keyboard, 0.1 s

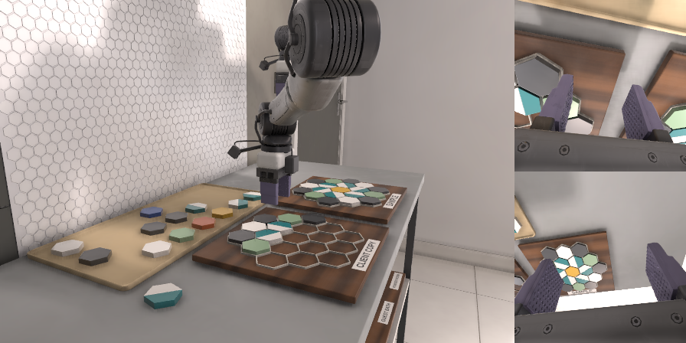R 101 44 1195, 0 100 0, 47 0 88, 94. L 42 252 820, 0 100 0, 46 0 89, 57. Base. Camera 309, 0 23 97, 100 0 0

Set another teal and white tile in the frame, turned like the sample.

L> a19 f3 w15 e1
